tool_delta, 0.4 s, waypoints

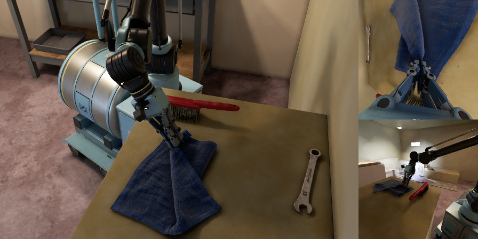R -18 704 716, 49 85 -21, -78 53 32, 4. Camera 1640, 0 66 75, 100 0 0

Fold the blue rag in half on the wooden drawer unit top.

R500508508500500500496
